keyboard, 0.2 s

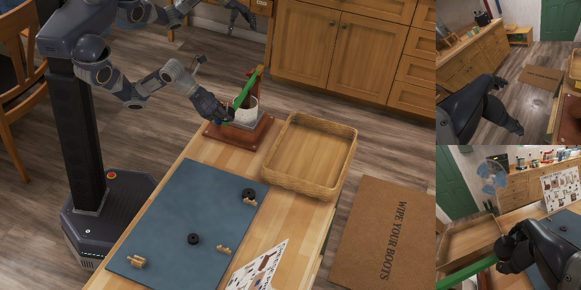R 63 1195 1479, 63 72 29, 41 0 -91, 47, tips 15 4 124, 15 89 125, 6 44 74, -10 40 66, -22 39 59. L 136 1158 1984, 13 95 -30, -90 -1 -43, 96, tips 15 12 123, 21 -106 124, 4 -106 125, -13 -107 122, -28 -104 102. Base. Camera 1450, 2 68 74, 100 -3 0

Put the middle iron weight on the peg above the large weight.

R> a15 r28 s7 x7 thumb 0 1 0 index 0 -1 0 middle 0 0 1 ring 0 1 0
